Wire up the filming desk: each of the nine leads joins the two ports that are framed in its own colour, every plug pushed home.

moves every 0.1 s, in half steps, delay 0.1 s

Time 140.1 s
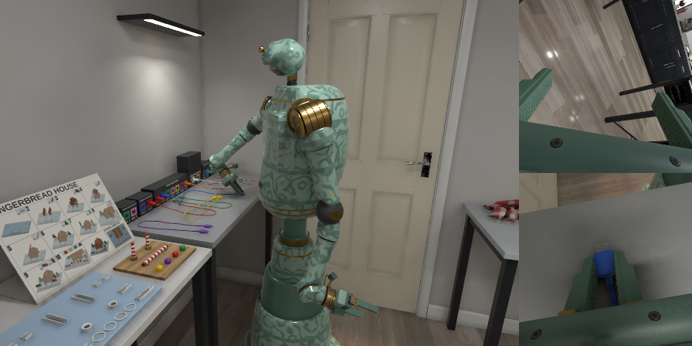C515 R473637663563577486479500402020e492547681 L592685482594532486515428432110e556597497

R512392502502464502500
R506390503502454502500
R494402501502446502500
R474424496504444503500
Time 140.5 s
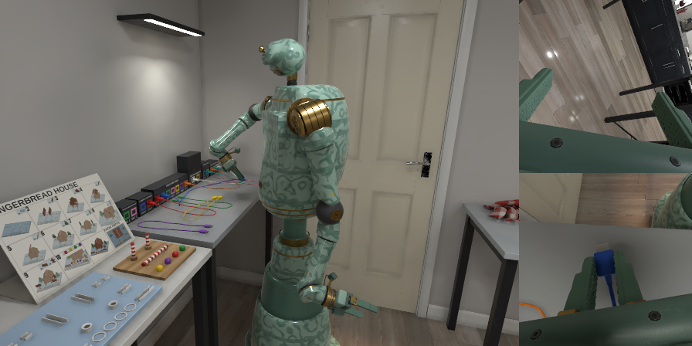C515 R475615663561579504505502400020e493529686 L593685482594532486515428432110e556597497

R455442493503444505500
R439458491501442504500
R429470487501442506500
R421478486501442508500
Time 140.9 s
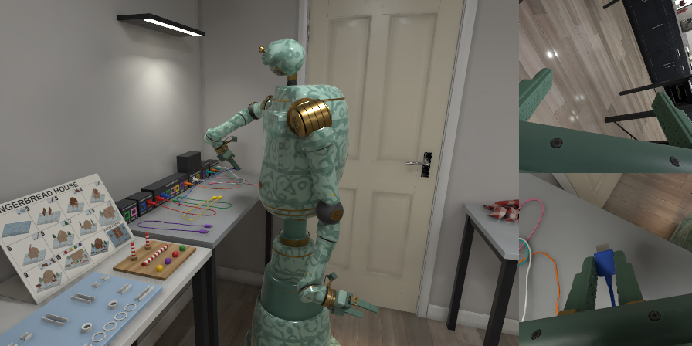C515 R466601662551580530546504411020e491530685 L592685482594532486515428432110e556597497

R416482483501442508500e459536478
R413488477501442506500e451526474
R414492469501444506500e450522472
R415496459499444506500e452520470
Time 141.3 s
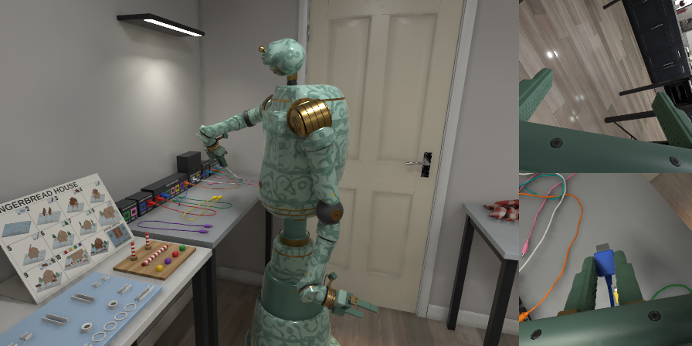C515 R448598658530582548579507439020e483539680 L593685482594532486515428432110e556597497

R416498451497442506500e452520467
R416502439497442504500e449522460
R418508427500442502500e446524453
R420512415500444502500e445524447
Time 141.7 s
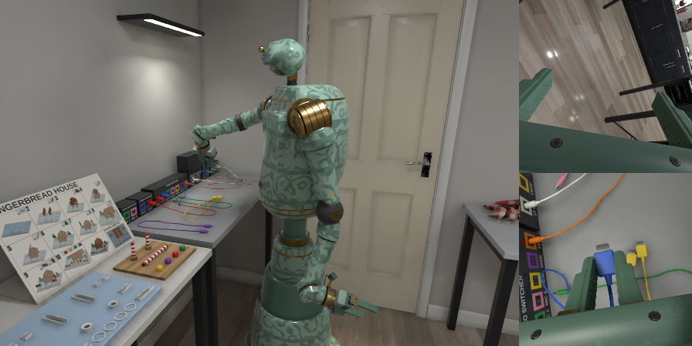C515 R429597647505583555597510477020e471544673 L593685482594532486515428432110e556597497

R423516407500444500500e448530442
R428518400500446500500
R433522397500448500500
R435526393502448500500
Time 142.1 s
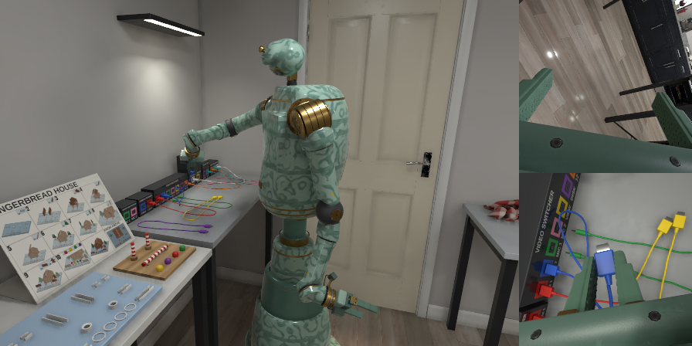C515 R412600628482583554598509518020e460550659 L592685482594532486515428432110e556597497

R437528393502450500500
R437532395502448500500
R439538398502446500500
R439546408504444501500
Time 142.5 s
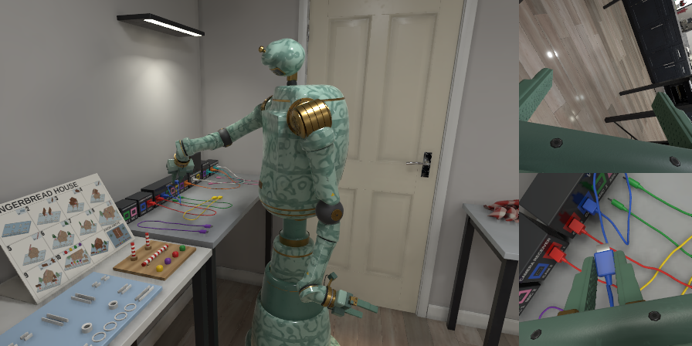C515 R398606605464582546584507554020e454560642 L592685482594532486515428432110e556597497

R441554424506442503500
R446570453506442503500
R452580483508444503500
R453572505505454505500
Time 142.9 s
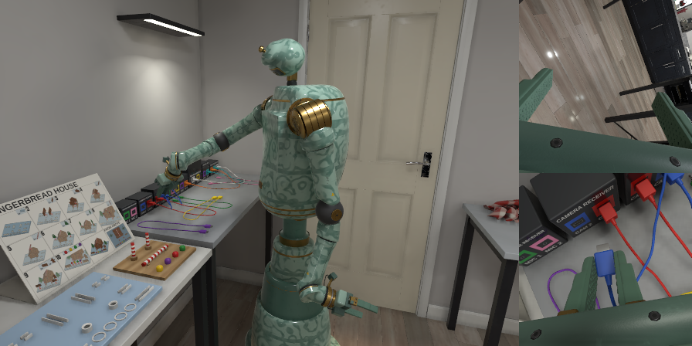C515 R385618589448579532555503584020e451562632 L592685482594532486515428432110e556597497

R455556515503466505500
R461534514502480502500
R470518512500490500500
R485508508
